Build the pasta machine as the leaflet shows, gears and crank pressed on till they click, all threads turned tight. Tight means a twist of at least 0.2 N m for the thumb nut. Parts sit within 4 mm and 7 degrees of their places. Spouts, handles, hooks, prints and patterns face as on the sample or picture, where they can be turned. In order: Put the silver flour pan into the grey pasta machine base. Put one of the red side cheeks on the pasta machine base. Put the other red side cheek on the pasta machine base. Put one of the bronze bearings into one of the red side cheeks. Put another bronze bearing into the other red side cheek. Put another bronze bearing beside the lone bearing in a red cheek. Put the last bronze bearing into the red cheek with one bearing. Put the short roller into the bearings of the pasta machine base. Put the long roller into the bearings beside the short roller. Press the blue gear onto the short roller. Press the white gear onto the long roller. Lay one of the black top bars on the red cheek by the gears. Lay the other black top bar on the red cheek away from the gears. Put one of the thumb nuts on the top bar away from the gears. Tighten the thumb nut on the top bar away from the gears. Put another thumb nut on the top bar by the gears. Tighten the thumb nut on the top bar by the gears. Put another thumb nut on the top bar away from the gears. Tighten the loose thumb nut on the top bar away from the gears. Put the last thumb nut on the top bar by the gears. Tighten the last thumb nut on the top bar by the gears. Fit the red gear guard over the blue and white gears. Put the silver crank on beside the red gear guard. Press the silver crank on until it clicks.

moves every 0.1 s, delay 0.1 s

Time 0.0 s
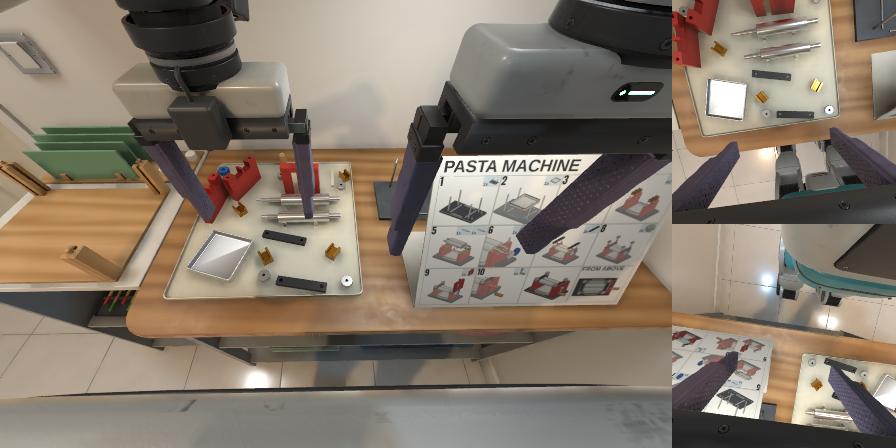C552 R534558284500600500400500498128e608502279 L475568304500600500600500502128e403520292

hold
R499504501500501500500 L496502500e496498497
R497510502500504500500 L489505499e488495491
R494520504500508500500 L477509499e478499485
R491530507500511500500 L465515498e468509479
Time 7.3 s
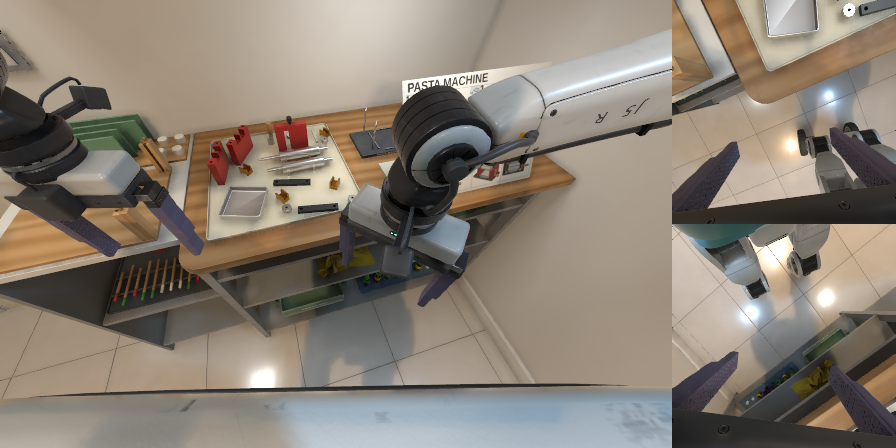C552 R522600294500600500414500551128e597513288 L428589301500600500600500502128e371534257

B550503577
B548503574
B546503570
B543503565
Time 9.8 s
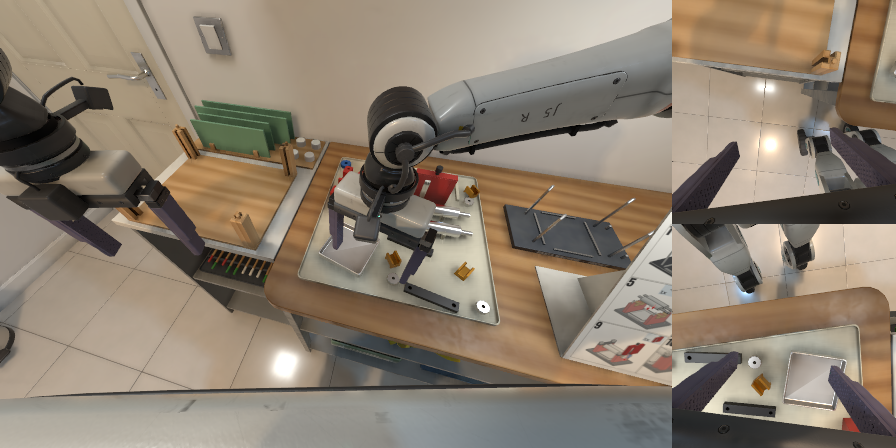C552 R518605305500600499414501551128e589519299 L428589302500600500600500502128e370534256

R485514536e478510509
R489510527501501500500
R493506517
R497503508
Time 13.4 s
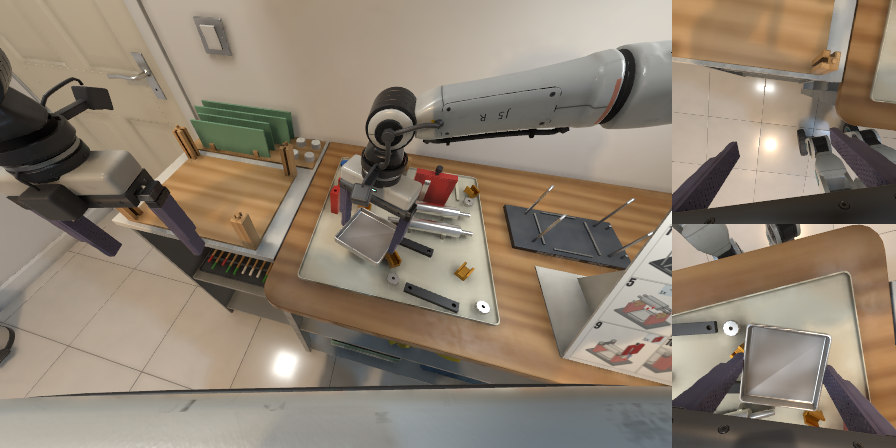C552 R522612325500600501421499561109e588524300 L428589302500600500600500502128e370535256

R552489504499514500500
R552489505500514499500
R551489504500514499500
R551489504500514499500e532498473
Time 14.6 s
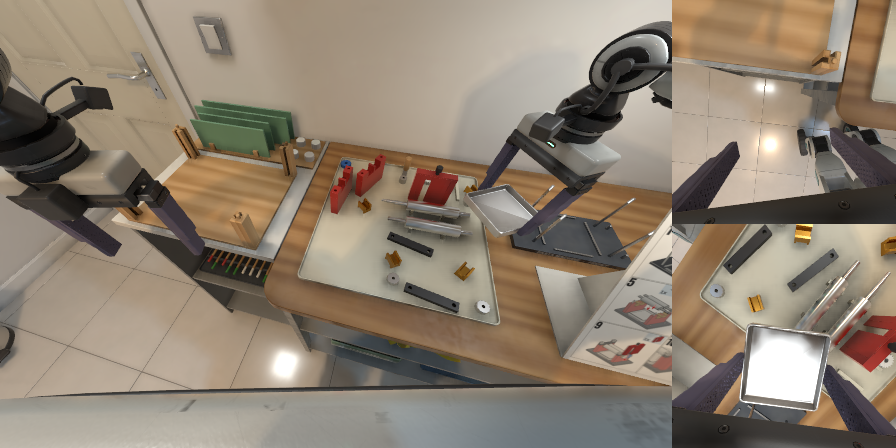C552 R588598331500600501472499596109e628524267 L428589302500600500600500502128e370534256

R551489505500514500500
R551489505500514500500
R551489504500514499500
R551489504500514499500e502498494
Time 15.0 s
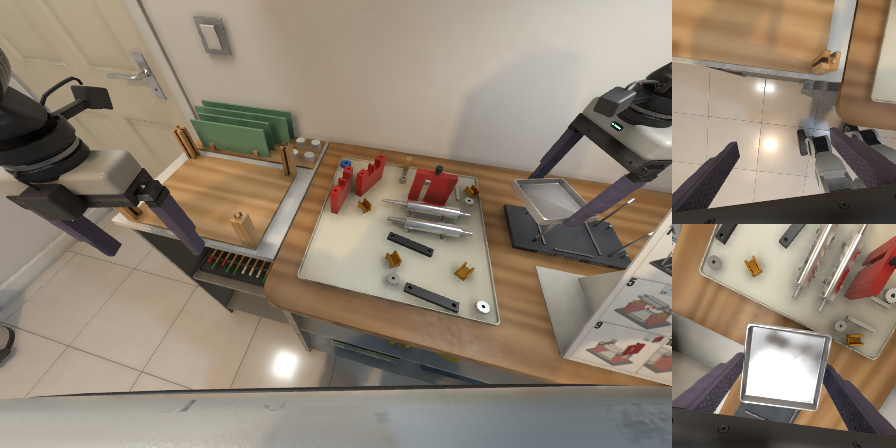C552 R613592333499600500496500600109e632526260 L428589302500600500600500502128e370534256

R551490504501514499500e501496497
R551496505501514499500
R548506504500513499500
R536525503500510499500
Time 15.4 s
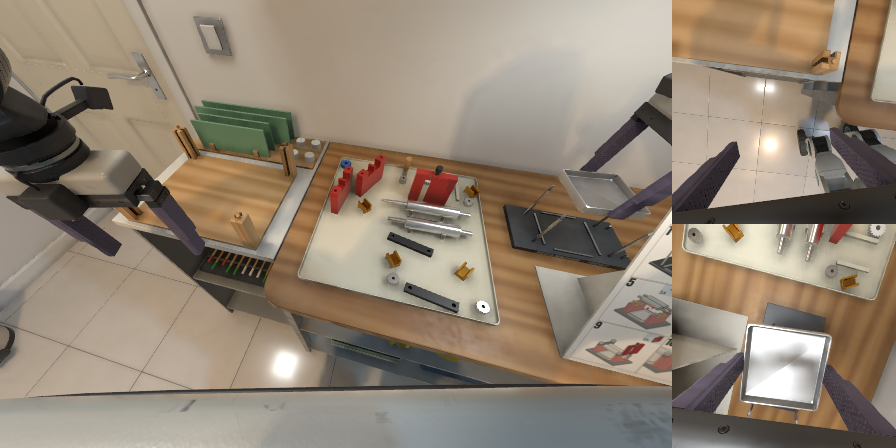C552 R636590335499600501518499598109e632526259 L428589302500600500600500502128e370534256

R521541503500506499500
R509549502
R502547501
R499536500
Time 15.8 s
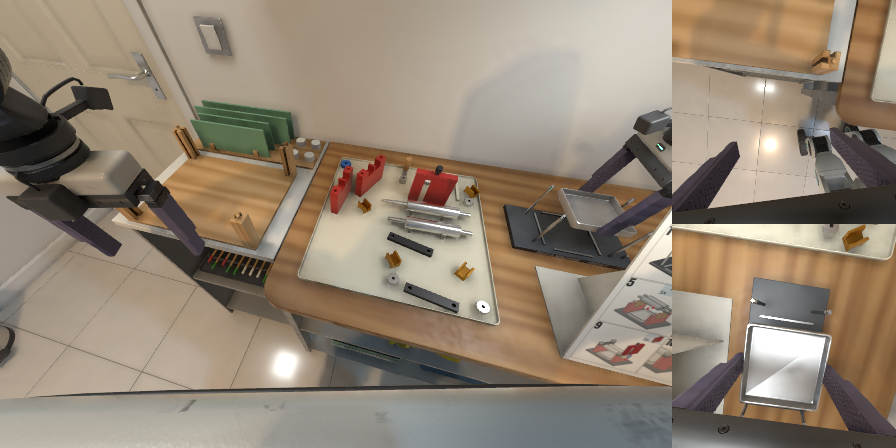C552 R644608335500600500525500597109e632531261 L428589302500600500600500502128e370534256

R499523500
R499510500
hold
R500500500
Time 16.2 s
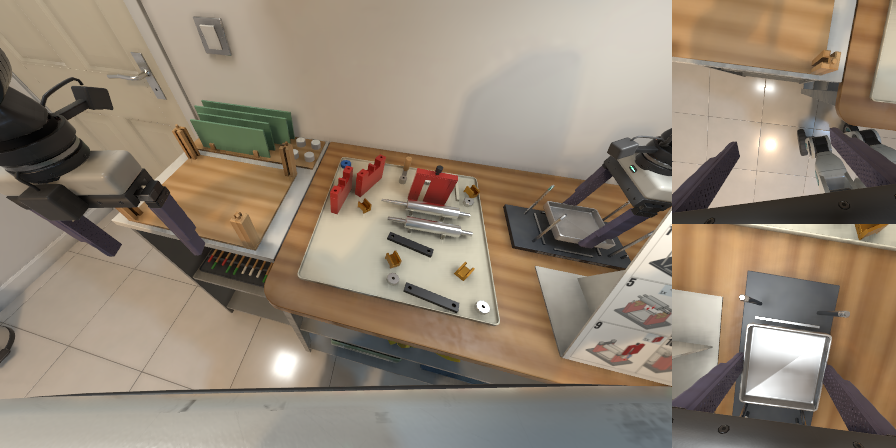C552 R644616335500600501525499597109e632534262 L428589302500600500600500502128e370534256

hold
hold
R498499499
R496498498
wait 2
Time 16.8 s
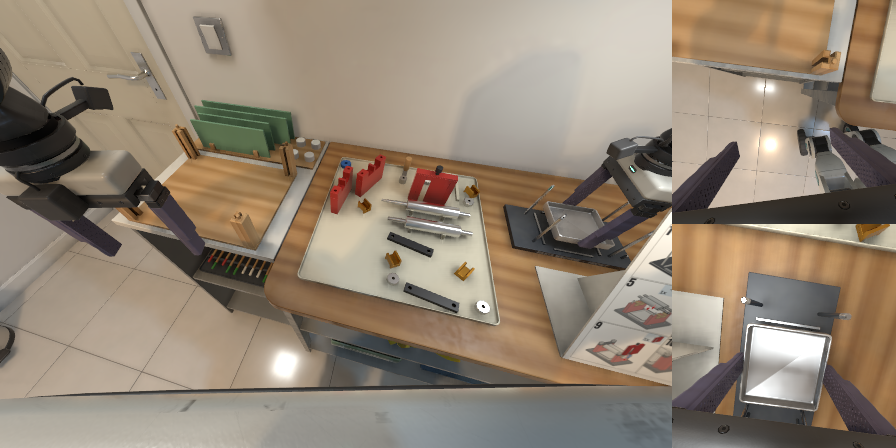C552 R643616335501600501525499597109e632534262 L428589302500600500600500502128e370534256

hold
R500503499500501501500
R500506499
R500508500
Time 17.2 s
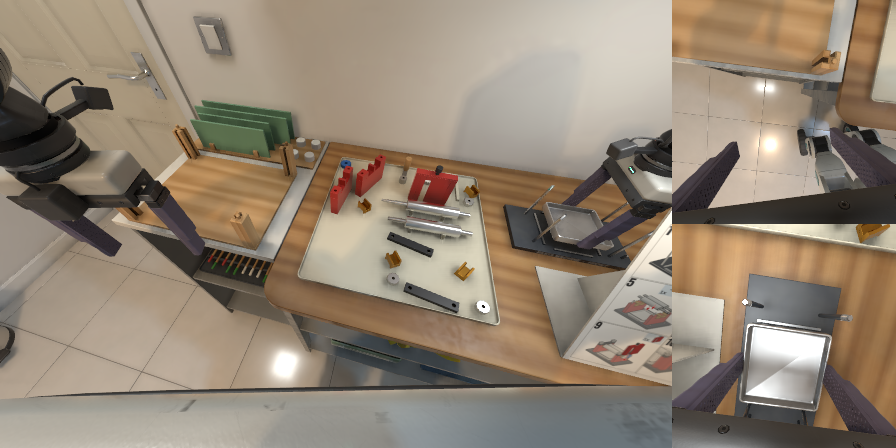C552 R643617335500600501526500597109e632534261 L428589302500600500600500502128e370534256

R500509500
R500510500
R500509500
R500507500
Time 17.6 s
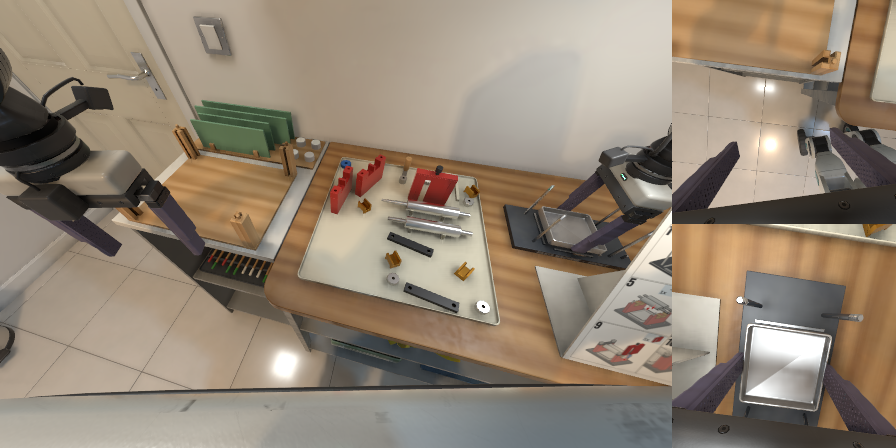C552 R643621335500600501526500597109e632535262 L428589302500600500600500502128e370534256

R500506500e499499504
hold
R500504500
hold
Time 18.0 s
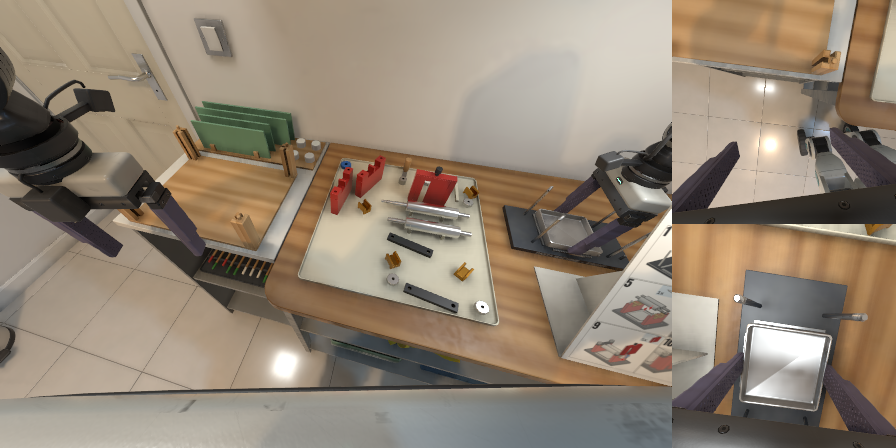C552 R643623335499600501526500597109e632536263 L428589302500600500600500502128e370535256

hold
R500499500500500499500
R500495500
R500490500
R500488500
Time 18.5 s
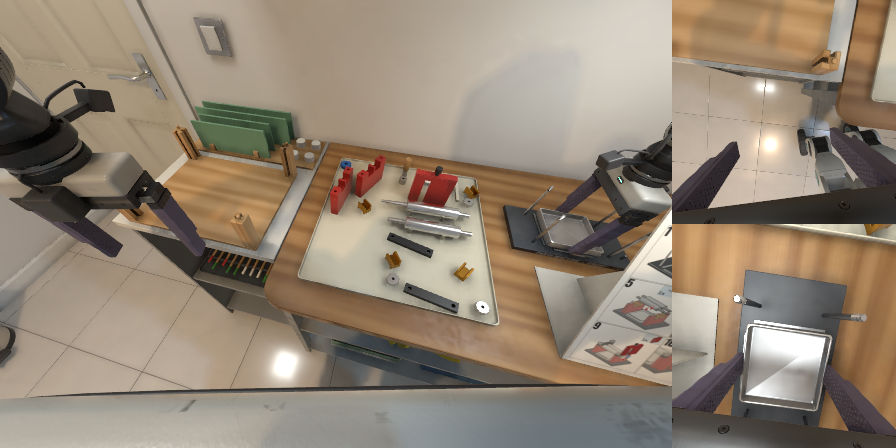C552 R643622335499600501526500597109e632535262 L428589302500600500600500502128e369535256

R501489500
R502492499499500499500
R502495499
hold
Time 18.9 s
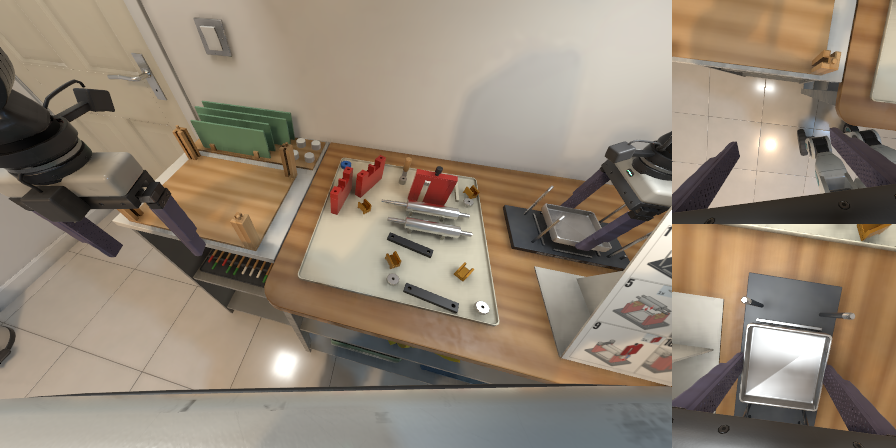C552 R643618335500600500526500597109e632534262 L428589302500600500600500502128e369535256

hold
hold
R499503501
R498505501500500499500
R498507501
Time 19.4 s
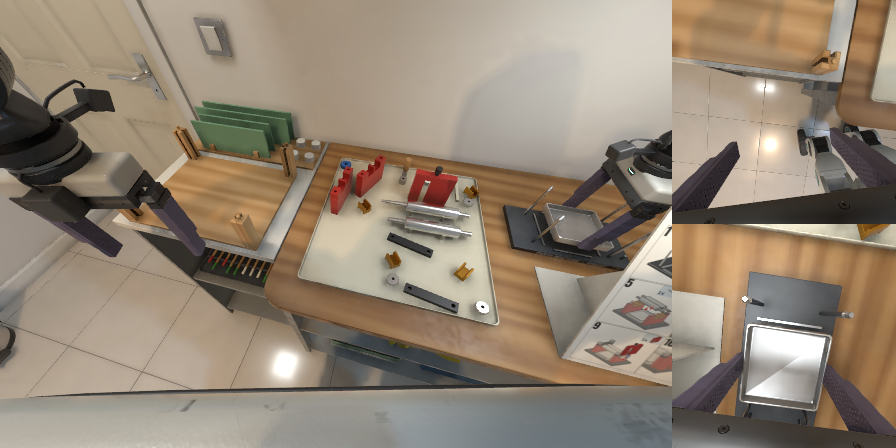C552 R643617334500600500526500597109e632534262 L428589302500600500600500502128e369535256

R499509500
R500510500
R500509500
R500507500
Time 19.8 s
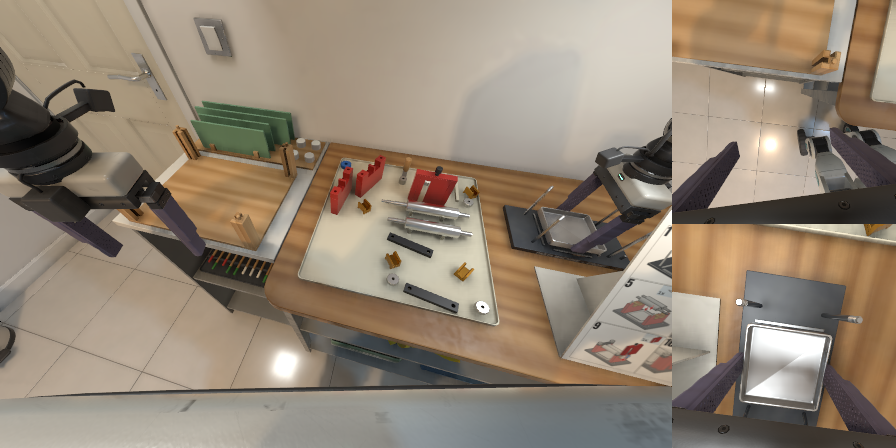C552 R643621335501600500526500597109e632535263 L428589302500600500600500502128e370535256

R500506500
hold
hold
hold
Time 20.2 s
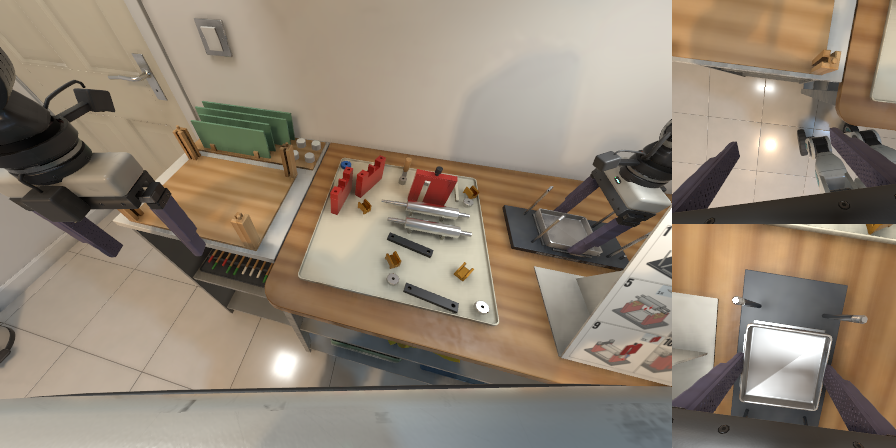C552 R643623335500600500525500597109e632536263 L428589302500600500600500502128e370535256

hold
R500500500
R500495500
R501490500500500500500
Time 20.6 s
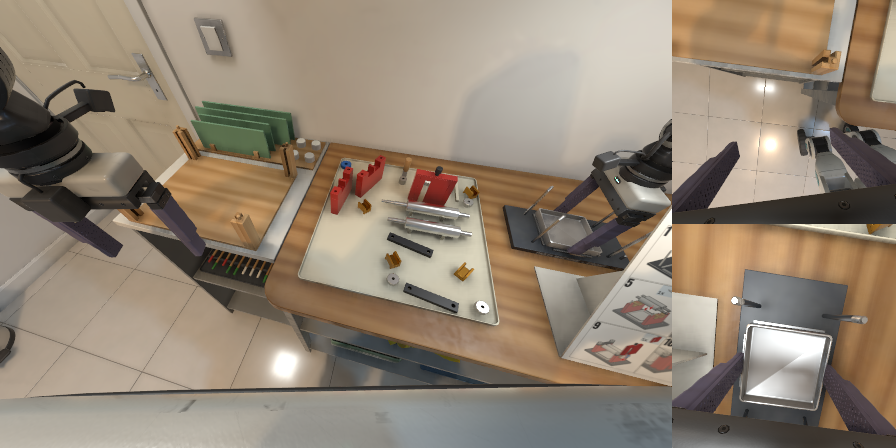C552 R643623335500600500526500597109e632536263 L428589302500600500600500502128e370535256

R501487500
R501489499500500500500
R501491499499500499500
hold
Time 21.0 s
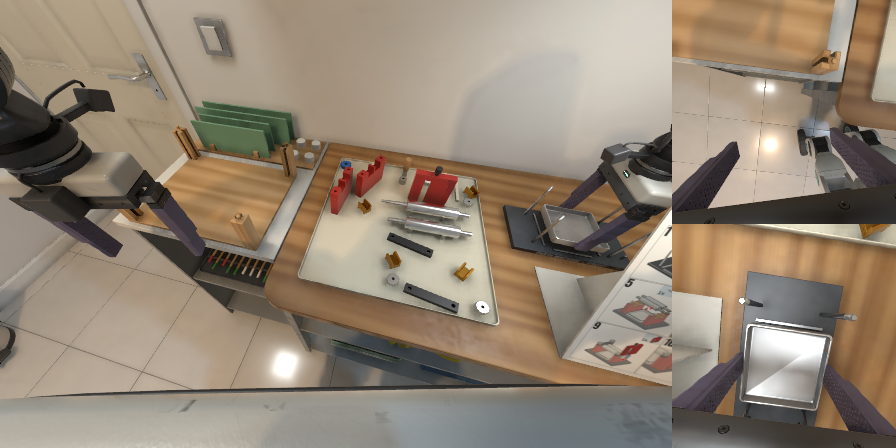C552 R643618335501600500525500597109e632535262 L428589302500600500600500502128e370535256

R500498500500501499500
hold
hold
R500503500
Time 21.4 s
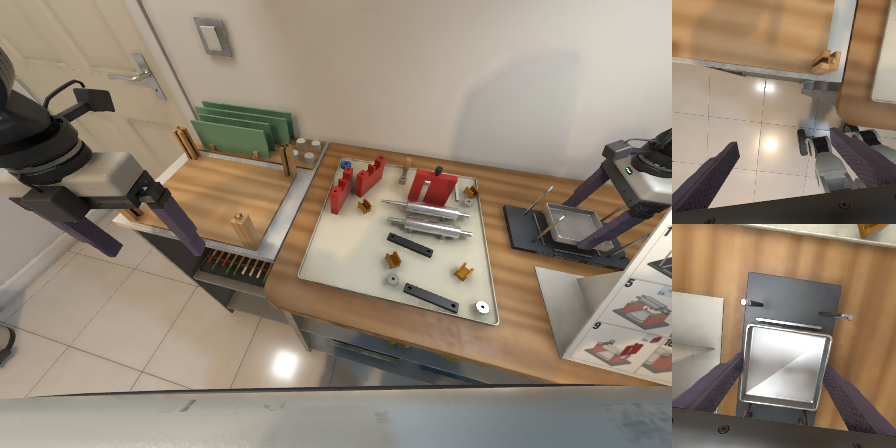C552 R643617335502600500526500596109e632534262 L428589302500600500600500502128e370535256

R500506500
R500509500500499500500
R500510500
R500509500
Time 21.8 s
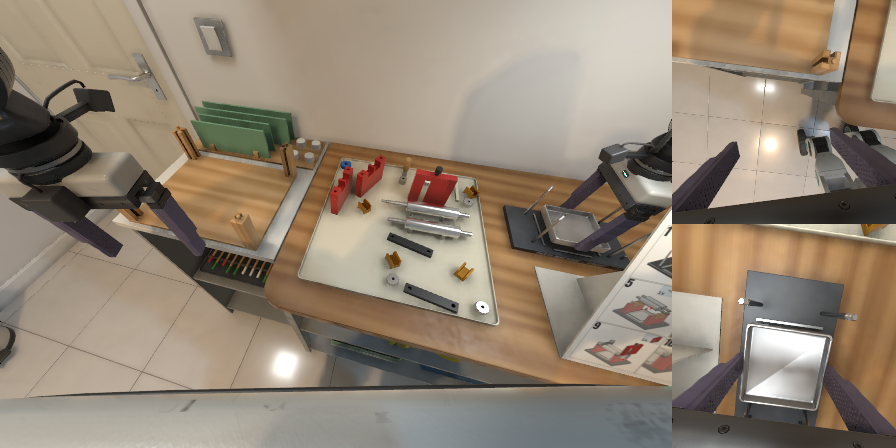C552 R643619335502600500526500597109e632535262 L428589302500600500600500502128e370535256

R500509500
R500508500
R500506500
hold
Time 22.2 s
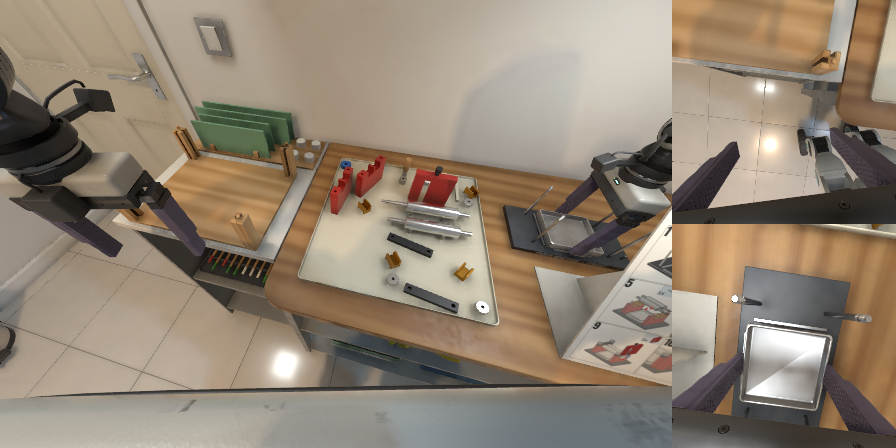C552 R643623334502600500526500597109e632536263 L428589302500600500600500502128e370535256

hold
R500502500
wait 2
R500501500
R500500500500500501512
hold
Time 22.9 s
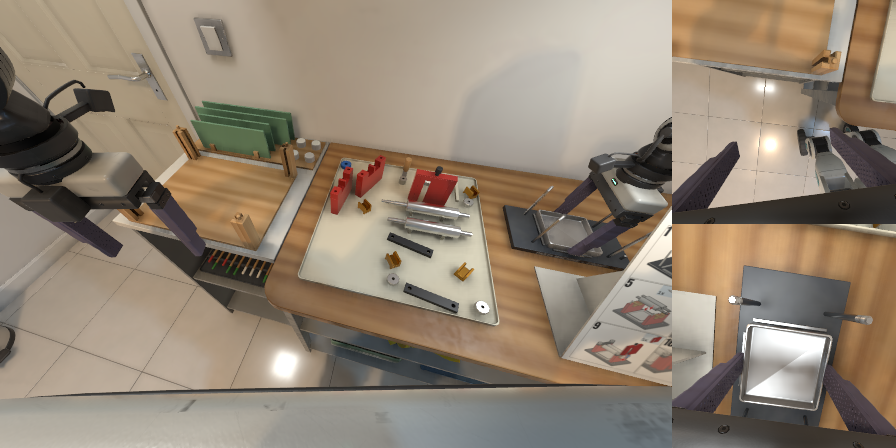C552 R643624335503600500526500597109e632536263 L428589302500600500600500502128e370535256

hold
hold
hold
hold
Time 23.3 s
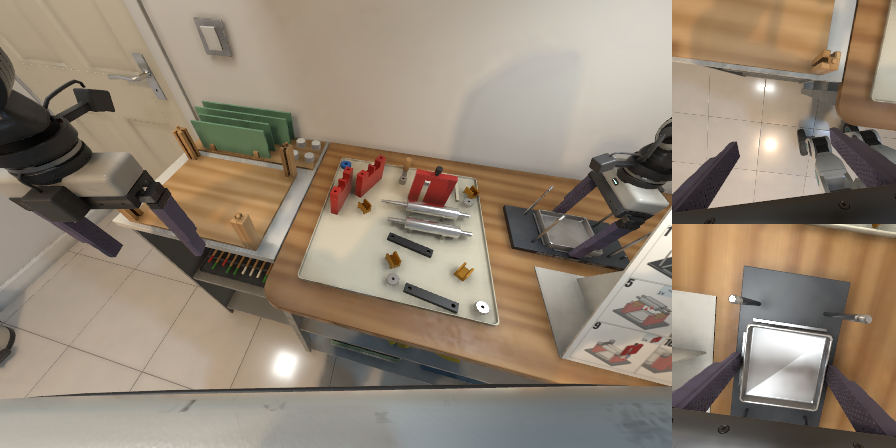C552 R643624335502600499526500597121e631536263 L428589302500600500600500502128e370535256

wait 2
R500492500
R500481500e500490497
R497465501500501500500e501488495
R494453502500503500500e501487494
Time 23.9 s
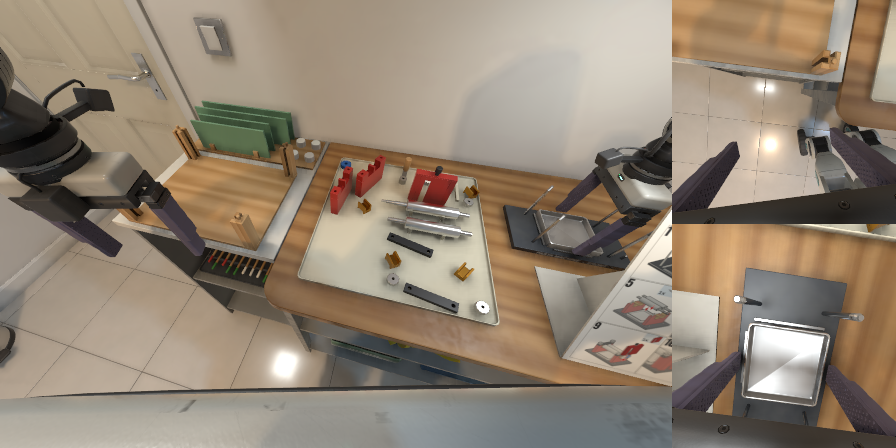C552 R643619335502600500526500597121e632534263 L428589302500600500600500502128e369534256

R486451505501507500500
R477456509501511500460
R469468512502515499460
R464481514502518499460
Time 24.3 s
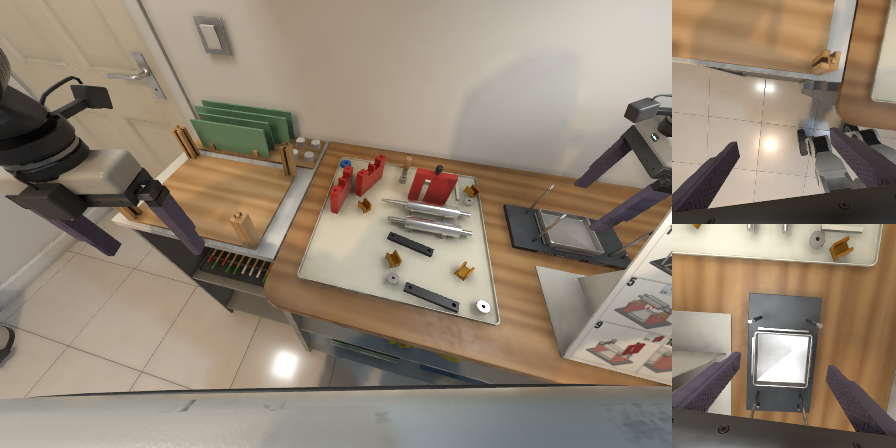C552 R637599337502600501536498593121e631528261 L428588302500600500600500502128e370534256

R462492515502519500500
R461498516503519501500
R461501515503519500460e491492512
R462501514503519500460
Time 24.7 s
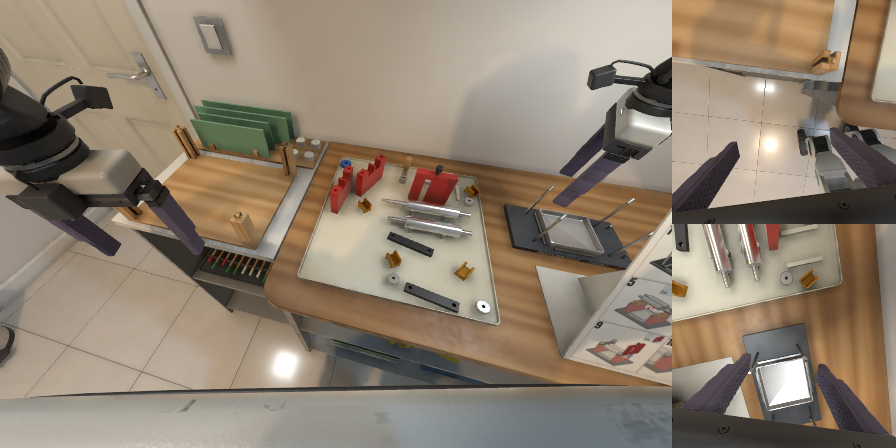C552 R621594344504600504560494580082e628525266 L428588302500600500600500502128e370534256

R462501515503519500460
R462501515503519500468
R462501515503518500500
R463501515503519501500
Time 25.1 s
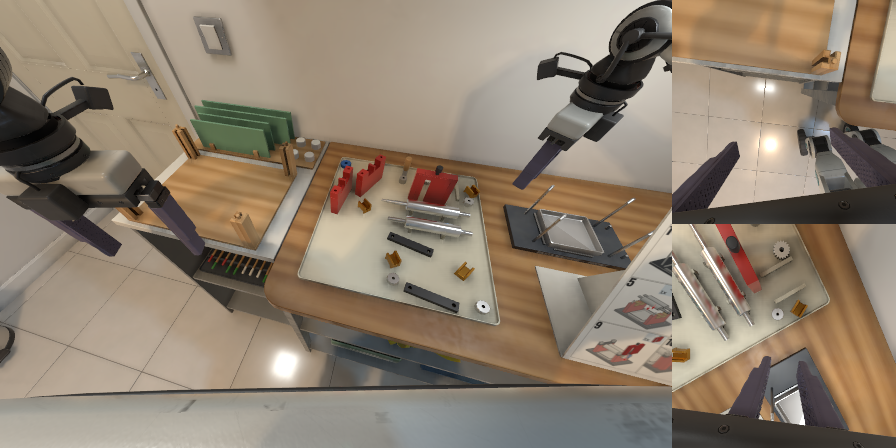C552 R604594350506600507580491559036e623522274 L428589302500600500600500502128e370534256

R462500515503519501500
R462500515503519500500e478493520
R462501514504519501500e477491519
R462501514504519501500
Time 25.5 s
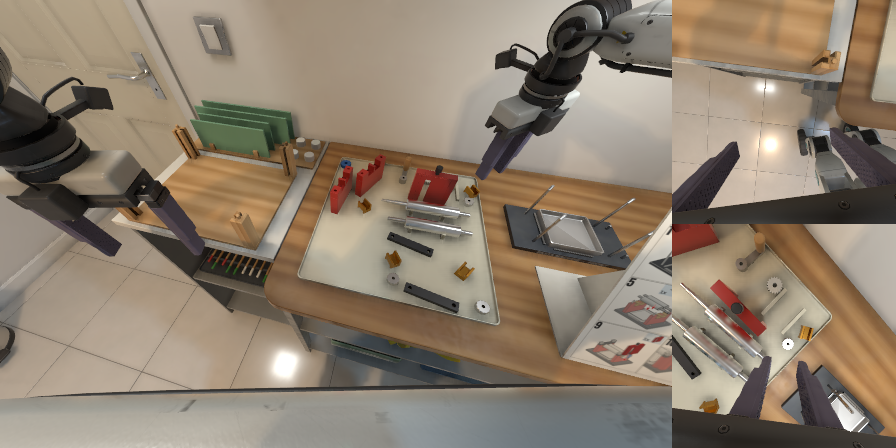C552 R587594357509599509594489533036e614519283 L428589302500600500600500502128e370534256

R462500515504518501500
R462501515504518502500
R462500515505518502500
R462500515505519502500
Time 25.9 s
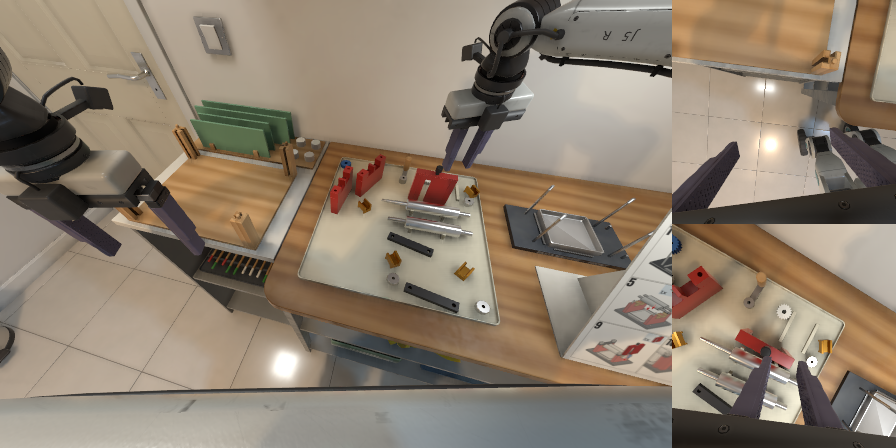C552 R572595362510599512599489509036e602517291 L428589302500600500600500502128e370534256

R462501515504519502500
R462501515504518502500
R462501515505518502500
R462500515505518502500
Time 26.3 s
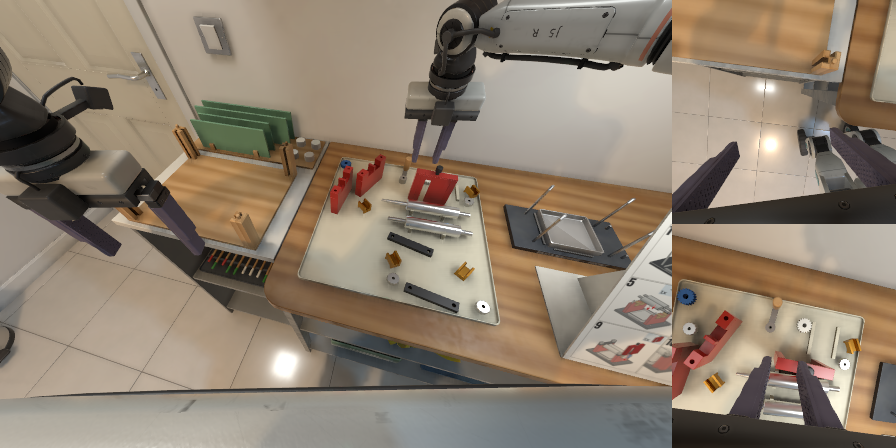C552 R555595369511598515598492479036e589517298 L428589302500600500600500502128e370534256

R462500515504518501500
R462501514504518501500
R463502514505518502500
R467505514504517502500
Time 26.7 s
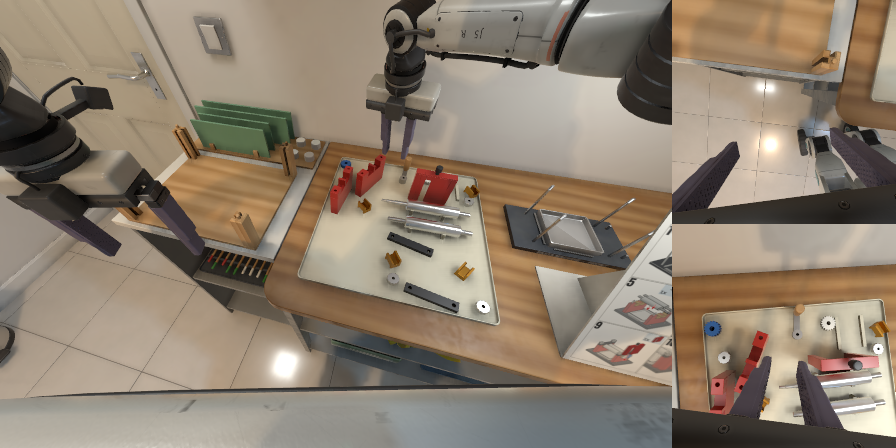C552 R536595376515597518586496450036e571520304 L428589302500600500600500502128e370534256

R478510509503511501500
R489515504502504500500
R498510502501501500500
hold
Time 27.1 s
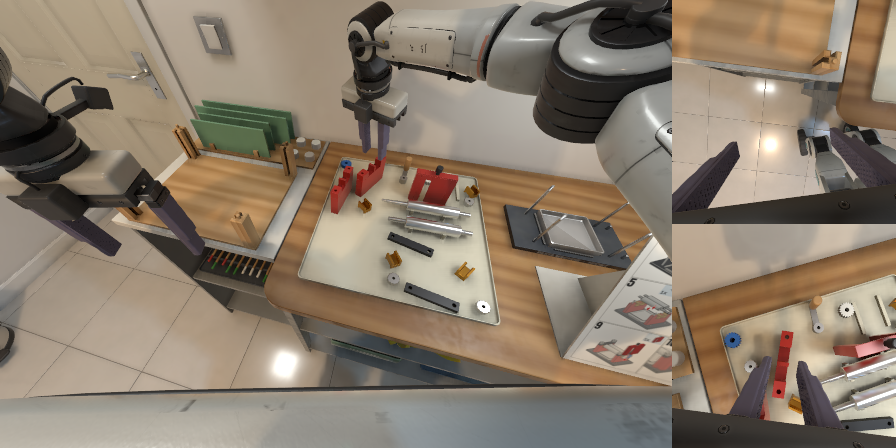C552 R526600380516597519576500435036e558526305 L428589302500600500600500502128e370534256

hold
R500500500
R500501500
R500506500
R501513500
